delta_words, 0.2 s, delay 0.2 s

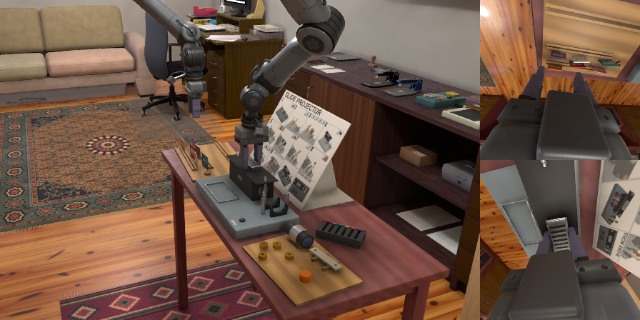R 39 597 1392, -1 100 1, 92 0 40, 34. L -168 547 1760, 0 100 0, 29 0 -96, 59. Base. Camera 718, 0 39 92, 100 -1 0

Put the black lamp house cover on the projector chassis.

R down 1 tipaway 0 open 15 L right 0 B500500500
